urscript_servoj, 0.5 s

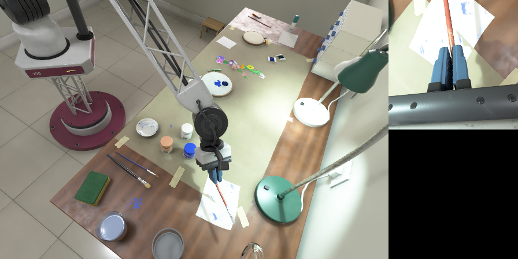R joints -38 33 25 72 -52 25 72, 929 633 90, 62 6 -78, 15 -99 4, 5. Camera 1125 459 701, -51 21 -83, 23 97 9
servoj([-0.6660, 0.5816, 0.4361, 1.2524, -0.9155, 0.4425, 1.2644])
rq_move(242)

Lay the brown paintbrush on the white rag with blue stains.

servoj([-0.6744, 0.5907, 0.4414, 1.2348, -0.8987, 0.4446, 1.3185])
rq_move(255)
